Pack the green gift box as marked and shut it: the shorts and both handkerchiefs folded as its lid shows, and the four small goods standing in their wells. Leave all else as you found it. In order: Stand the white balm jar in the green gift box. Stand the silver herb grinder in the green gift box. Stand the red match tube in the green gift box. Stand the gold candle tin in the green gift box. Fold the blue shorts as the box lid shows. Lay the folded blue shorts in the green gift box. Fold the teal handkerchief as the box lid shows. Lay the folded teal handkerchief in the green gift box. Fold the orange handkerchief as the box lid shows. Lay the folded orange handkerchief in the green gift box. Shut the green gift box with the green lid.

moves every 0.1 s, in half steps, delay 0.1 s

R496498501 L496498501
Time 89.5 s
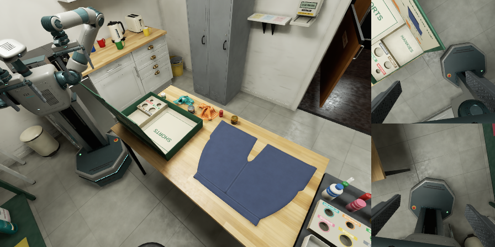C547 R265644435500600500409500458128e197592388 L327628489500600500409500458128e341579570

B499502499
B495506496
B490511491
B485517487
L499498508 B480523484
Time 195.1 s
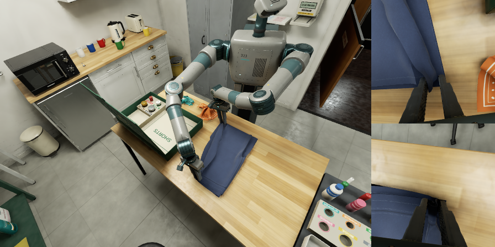C547 R494743361516598486427522565023e470651451 L545742465516598486426522564023e579647409

R483494521507500509500 L485496517509500511500
R482494522509500508503 L485496517510500510503
R479494522510500510500 L483494518509500508500
R479490522509500511517 L482492516507500509517
R494466522509500511500 L485466504509500511500
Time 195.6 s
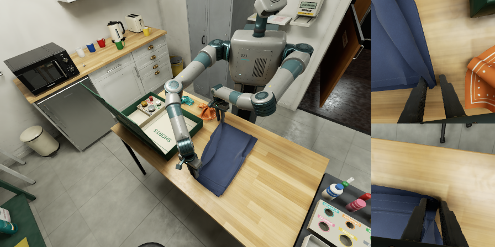C547 R489742366508599493425511566043e470648451 L540741468509599493425511565043e580648408

R511432524509500511517 L489430486509500511517
R526404523510500510500 L491400472509500511500
R528396524510500510500 L490392467509500511500
R522424518508500507500 L494420476508502507500
R511460511 L497458490
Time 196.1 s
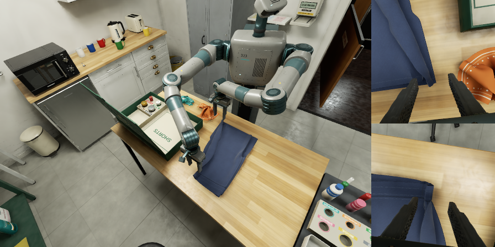C547 R492725370501600498425502566060e469638451 L537724464501600499425501566060e587639402

hold
L500496500500500500500
hold
hold
hold
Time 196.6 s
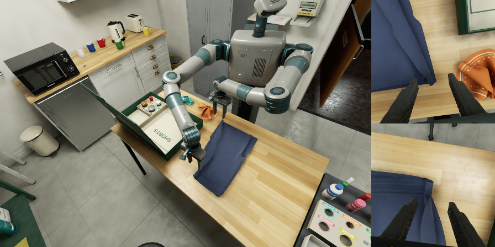C547 R492723371501600500425501566060e469635451 L537721463500600500425500566060e590636400

R504496502 L504500502
R504498502
hold
R504498502
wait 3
R510486523498500501511e492484506 L524480466500500500511
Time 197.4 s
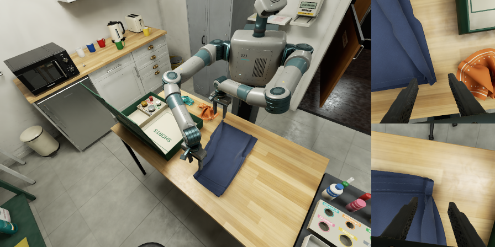C547 R493723371501600500425501566060e469635451 L537722463500600500425500566060e590636400

R516476543500500503523 L543462431500500500522
R521468557 L558450405
R524466560500500500511 L561448402500498500512
R522466561 L560448401
R521468562502500499511 L558448402500500500511
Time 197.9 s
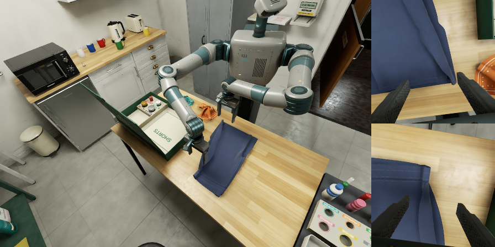C547 R496718380499600499425500566094e464629456 L547713446500600500425500566094e605631391

R519468561 L558448402
R521468560503500500512 L561448402499500498511e609462474
R524468560 L561448402e608464480
R522468561500500500511 L561448402499500498512e607468485
R522468561 L559450404e605476489
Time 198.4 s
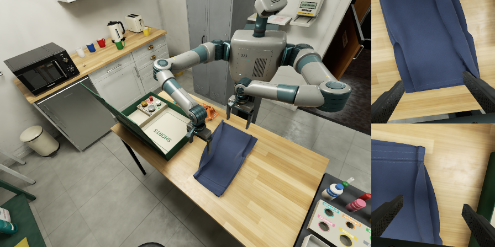C547 R500711394499600500425500566128e457624464 L560702424500600500425500566128e631622384

R522466561 L557450403e599478494
R538464569 L552456407
R554462580 L544464410
R567458587 L538470415
R565460584e500470510 L534472420
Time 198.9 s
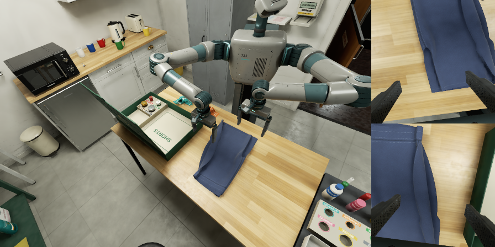C547 R508703409499600499425500566128e453618471 L571692402500600501425500566128e652618382

R545472559 L524480446
R523486530 L513490475498498501500
hold
R500498503
hold
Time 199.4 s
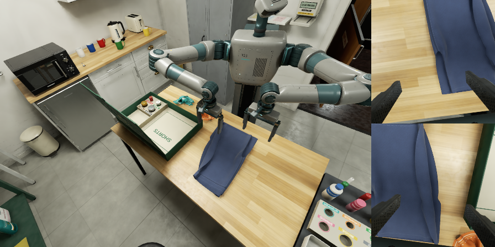C547 R516699419499600499425500566128e452614473 L575689393499600500425500566128e660617383

hold
hold
L500498503
L498498504
hold
R500498503
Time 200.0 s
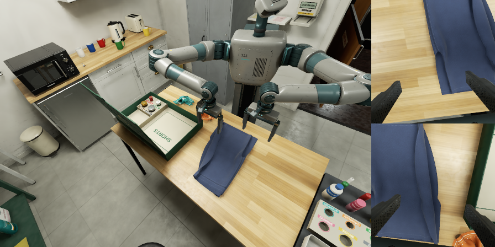C547 R515699419499600499425500566128e452614473 L575689393500600500425500566128e659617383

hold
hold
R501498502
R509516505500500500477 L503508508501500502481
R525550513 L505524516504500505500
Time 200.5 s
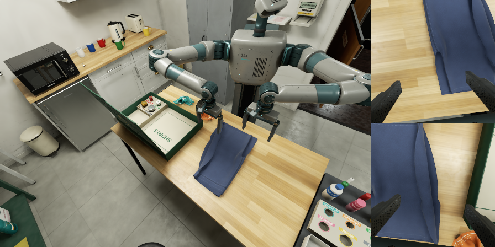C547 R516699419500600499425500566113e452614473 L575689394499600500425499566116e659617383

R540578519500500500470 L506538524506500508473
R547592522e519552460 L506546528509500511500
R548594523500500500478e524550459 L506546528510500510481
R547594525 L506546531510500510500e529542498
R547594525500500500477 L506546531509500511480e526536500
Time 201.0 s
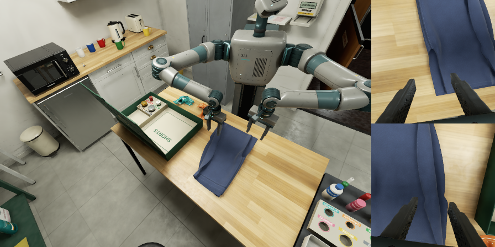C547 R525720423499600500425499566061e456625464 L576699399493600507425490565070e664626382

R547594525 L506544531509500511500
R539584521 L505536526507500509500
R523564513 L502520516
R509546505
R500538503
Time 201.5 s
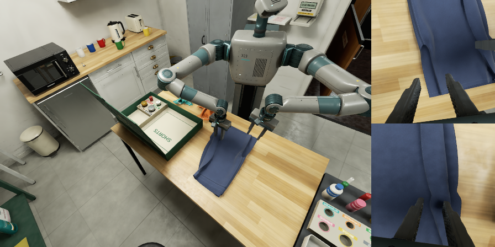C547 R532737427499600500425499566038e461637458 L576706403487598511426483565050e669631382

R500532503
R500524503
R501518502
R501514502
R501510502 L501498502
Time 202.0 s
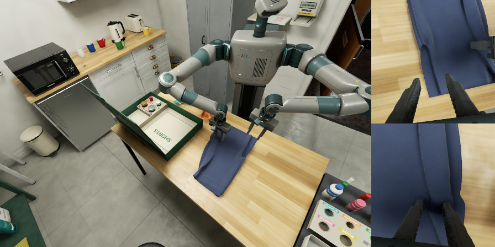C547 R532743427499600500425500566038e461641458 L576706403487598511426483565050e669631383

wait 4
R500500503
R498502501 L500500500
hold
hold
hold
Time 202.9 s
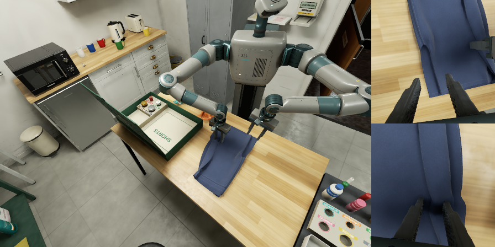C547 R532744427499600500425500566038e461642458 L576706403487598511426483565050e669631383

R496500505500500500490
R493500508500500500490
R490500510500500500490
R489500511500500500490
R489502511500500500490
R489502511500500500491
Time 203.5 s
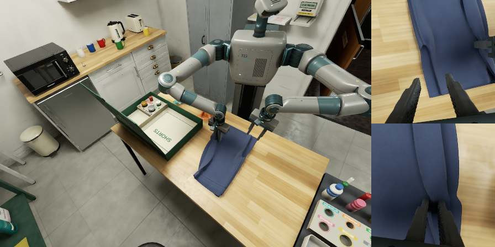C547 R530744428499600500425499566018e460642459 L576707403487598511426483565050e669631382

R493500511500500500493
R495500509
hold
R498502504500500500495
hold
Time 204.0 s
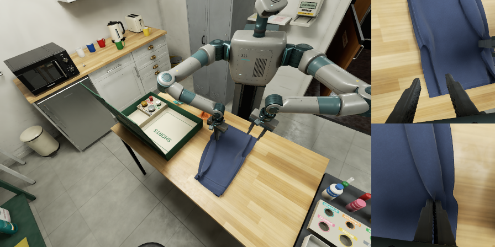C547 R529744429499600500425500566003e459642461 L576707403487598511426483565050e669631383

hold
hold
R495478506491500489500
R492458509483500481500
R487454513479500476500
R487468515481500479500
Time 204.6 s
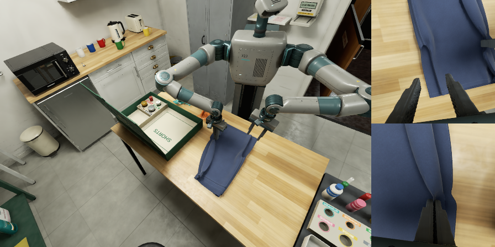C547 R528741430505600495425507566002e454641467 L577707403487598511426483565050e669631382

R487480515483500481500
R488484514484500482500e458506576
R490484513484500482500e462506575
R490484513484500482500e466506574
R493490511
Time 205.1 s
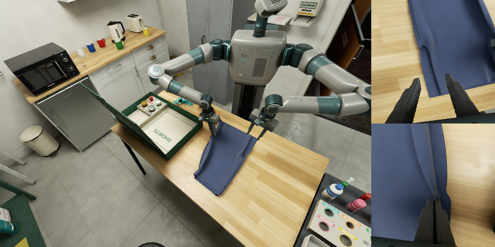C547 R525735432520596482428527564002e443641485 L576706403487598511426483565050e669631383

R496494508495500494500
R500498503 L501498502
hold
hold
hold
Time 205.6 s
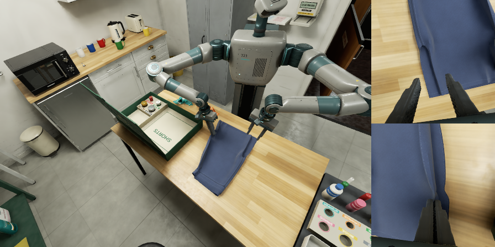C547 R524734434525594477429534562002e440642492 L576706403487599511426483565050e669631382

hold
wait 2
L500504503500500500496
L495534506496500495500
L488568514493500491492
L483592518489500486500
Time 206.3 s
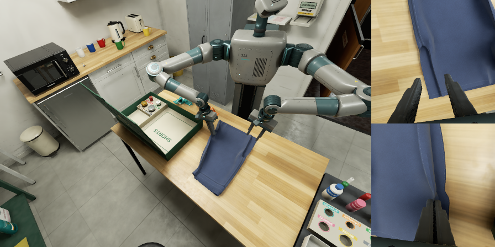C547 R524734434525594477429534562002e440642492 L575712404489599509425486565042e665634382

L482600519487500487496
L482600519487500487500
L483596518487500487500
L490576513
L496556508
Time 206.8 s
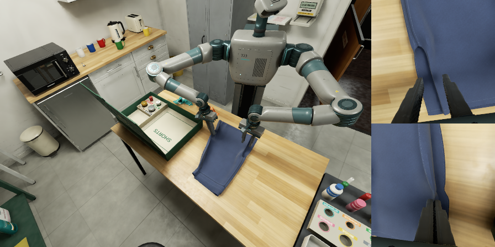C547 R524734434525594477429534562002e440642492 L571732408499600501424499566038e652643381

L500542503e491520502
L501536502e494518502
L501526502
L501518502
L501510502
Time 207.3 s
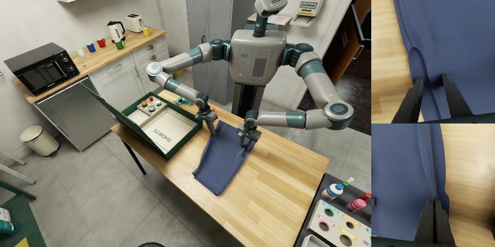C547 R524734434525594477429534562002e440642492 L571741408500600500424500565038e648649382

L503510500
L503510500
L503510500
L501506502
hold
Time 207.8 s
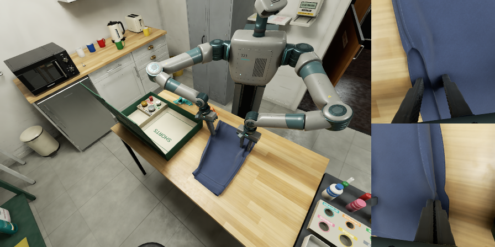C547 R524734434525594477429534562002e440642492 L571744408500600500424500565038e648651382

hold
L499500506498500501490
L495500509498500501490
L493500511500500500490
L490500510500500500490
L492500509500500500491
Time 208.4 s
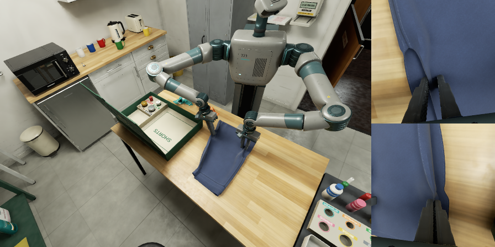C547 R524734434525594477429534562002e440642492 L570744409499600500424500566018e647651382

L492500509500500500491
L495500509500500500495
L496500508
L498500507
hold
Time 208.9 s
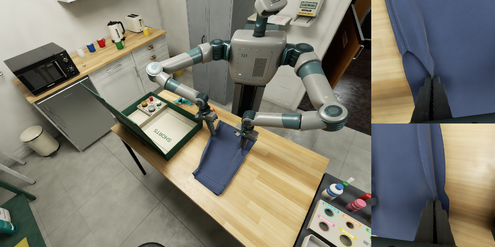C547 R524734434525594477429534562002e440642492 L568744410500600500424500565003e644652382

hold
hold
R503504500498500497500 L506488498511500511500
R503512500495500494500 L511476494520500523500
R503516500 L517478489522500526500
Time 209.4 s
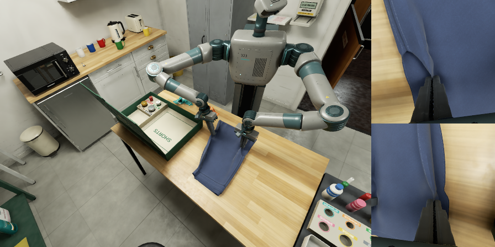C547 R524735434526594477430535562002e440642492 L568743411496600503425495565003e646652382

R504514502 L520488487518500524500
R502512503 L519496488516500521500
R501514502 L520500487516500518500
R501514502 L519500488516500518500
R502514503 L521500488516500518500
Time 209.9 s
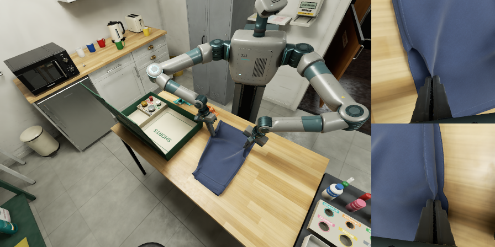C547 R524739434527593476430537562002e439645494 L572741408480596518427473563003e665654383

R501512504 L521500488515500519500
R501512504 L520498487513500517500
R500508503 L514500492510500513500
L508498497
hold
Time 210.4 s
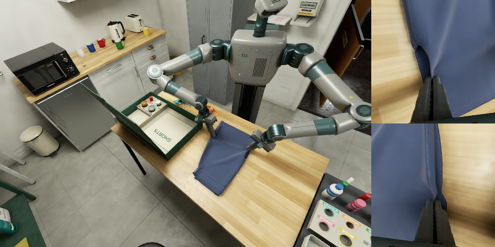C547 R524742434528593476430537562002e439648494 L576742405468591528432458560003e679658387

hold
hold
hold
R501502502507500509500
R501506502513500517500
R503508500518500524500
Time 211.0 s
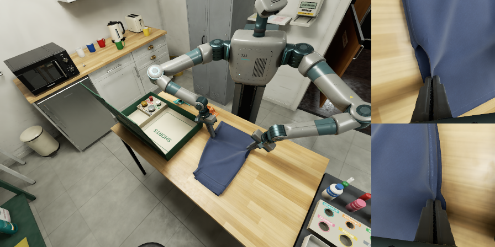C547 R524742434523595479429532563002e441647490 L576741405468591528432458560003e680658387

R501508502521500524510e542480414
R498506504520500523509e536480426
R493502508517500519511
R491500512515500516500
R489498511512500516500
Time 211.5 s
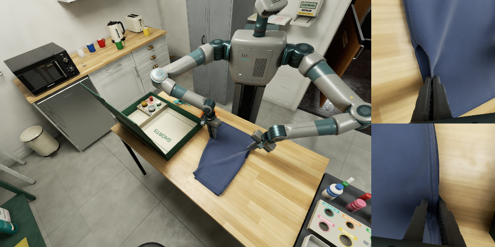C547 R523744435509599492426512566022e447644477 L576742405468591528432458560003e680658387

R487498513509500511500
R485500517506500508500
R483500518
R482500519502500503500
R482500519502500503500
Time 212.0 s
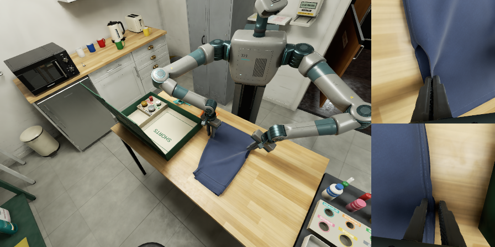C547 R519744438502600498425503566022e449642474 L576741405468591528432458560003e680658387

R482500519502500503500
R483500518502500503500
R483494518502500503506
R493466513e496474505
R502436509501500502507e496452501
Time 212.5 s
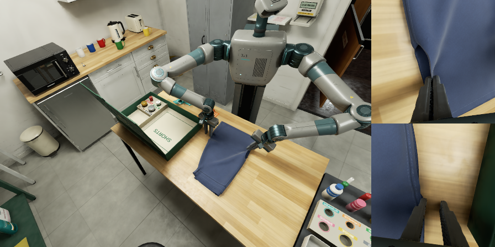C547 R516742442500600500425500566028e447640477 L576742405468591528432458560003e680658387

R509414505e498440501
R511408507500500500506e501442504
R511406507e501442507
R511412507e502444506
R508438504
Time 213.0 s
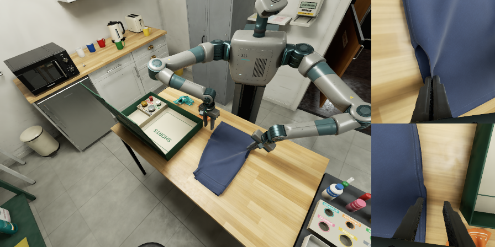C547 R518722442500600499425500566040e446627479 L576741405468591528432458560003e680658387

hold
hold
hold
hold
L501502502
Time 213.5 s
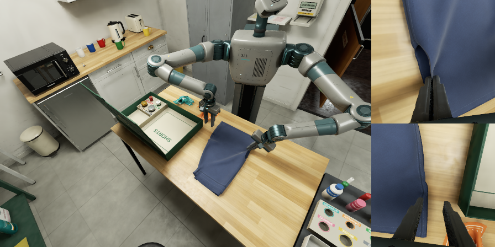C547 R518719443500600500425500566040e446624479 L576742405468591528432458560003e680658387

L501506502500500500517
L504504499
L508496497500500500509
L514480489
L521466484500500500503
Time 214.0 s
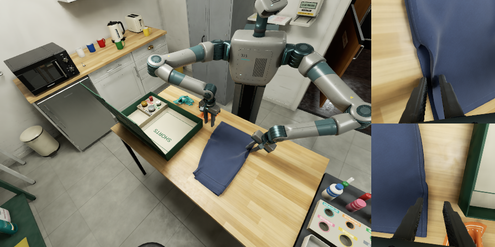C547 R518719443500600500425500566040e446624479 L577742404468591528432458560024e680659387

L525458480
L527456479500500500503
L527456479
R500494497500500500522 L525454483499500498525e518466501
R497476477 L517438502493500491500
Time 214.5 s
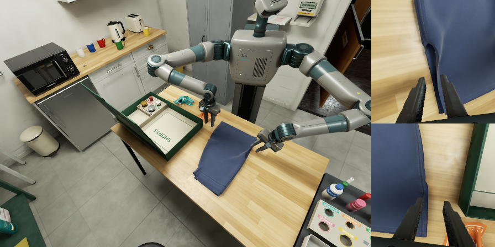C547 R518719443500600500425500566040e446624479 L582733399468591528432458560045e686654388

R493456452500500500532 L504418522484500482524
R491442436 L497404538479500476500
R489438430500500500522 L494398545478500474525
R489436427 L496398544476500473500
R492436428500500500522 L496398544478500472524e413400482
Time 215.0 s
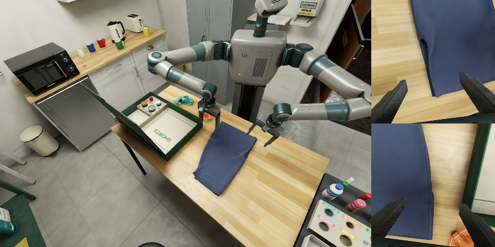C547 R516707429500600500425500566106e449618476 L583712406484598513426479564104e677635384

R492436428e524464476 L496398544478500472500e405392488
R491440433 L497402542480502475500
R495458454498500501500 L499432531487502483500
hold
R502494496
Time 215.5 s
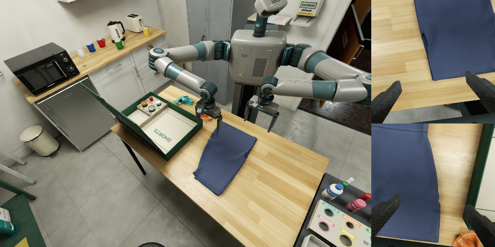C547 R514697416500600500425500566128e453612472 L582694413499600500425500566128e662617383

L503498500500500500500
hold
hold
R500498503
hold
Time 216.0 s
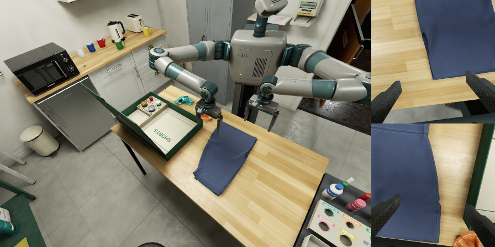C547 R514697416499600500425500566128e453612472 L582694413500600500425500566128e661616383

R501512504499500498483 L493514488501500502483
R502538509498500497500 L479542466502500503500
R501562514498500497484 L464566444504500505478
R501574517496500495500 L459580433504500505500
R501576517495500496483 L456582430504500505483
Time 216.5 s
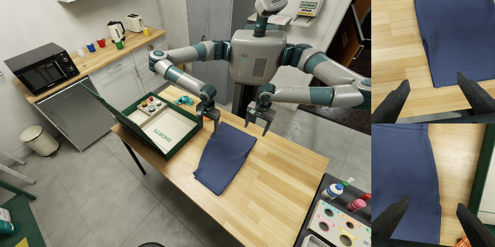C547 R514706418502600499425502566095e451618473 L577704405498600502425497566094e659625382

R502576519494500495500e486546508 L459582431504500505500e479558496
R502574519494500495483 L459580431502500506483
R502574519495500494500 L459580431502500506500
R503574518496500495483 L459580431502500506482
R502576516496500495500 L456580430502500506500
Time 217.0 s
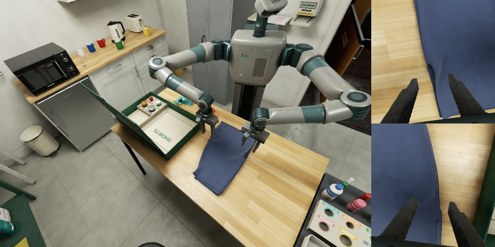C547 R515722421505600495425507566046e449626475 L568721390495600506425492566045e655635381

R501572514 L466576443502500506500
R500564510498500497500 L480568467
R502556506e504534495 L493558488
R502554503e507530489 L499554498
R504546502 L501546502e492526503
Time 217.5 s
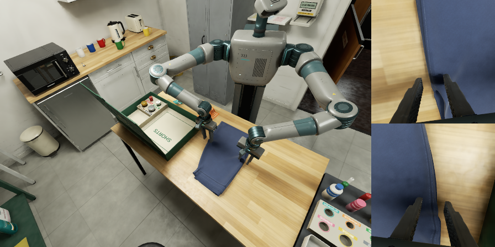C547 R514737423508600494425510566044e447637476 L562737381493599508425489566042e650647381

R501534502 L501536502
R500522500498500501500 L501522502
R501520502 L502520503
R501514502 L501514502
hold
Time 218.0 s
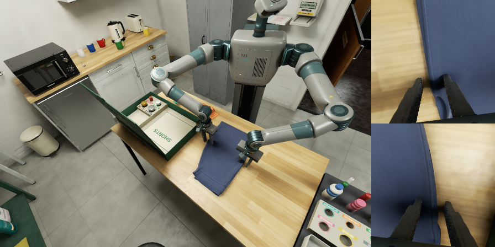C547 R515745423507600493425510566044e449641474 L562745381492599507425489566042e649651382

hold
R504502499500500500491 L497502502500500500492
R509502495500500500482 L495502506500500500483
R511500494 L493500508
R511500494500500500490 L493500508500500500492
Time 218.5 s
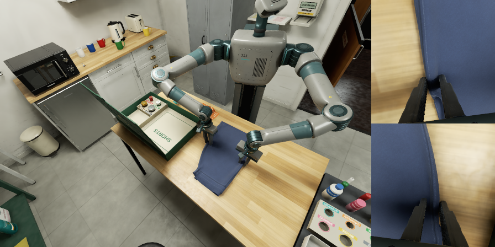C547 R515745422507599493425510566026e449641473 L562745382492599507425489566024e648652382

R512500493 L492500509
R511500494500500500492 L493500511500500500491
R511500494 L491500512
R511500494500500500495 L491500512500500500494
R509500495500500500495 L493500511500500500494
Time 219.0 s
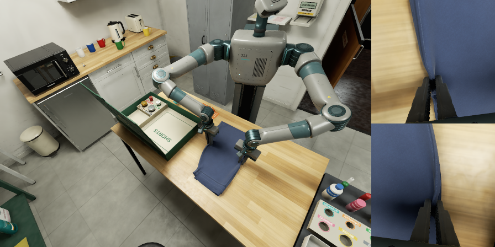C547 R517744421507599493425510566005e450642472 L560744383492599507425489566007e647652382

R506502495
L498502504
hold
R501502502500500500490
hold
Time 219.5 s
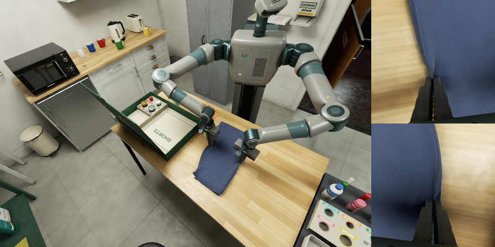C547 R518744420508599493425510566004e451642471 L559744384492599507425490566003e646652382

hold
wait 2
R501492502504500505500 L500488503498500497500
R501480502506500508500 L500476503494500495500
R501472502507500509500 L500468503492500493500
R501466502507500509500 L502466503491500492500
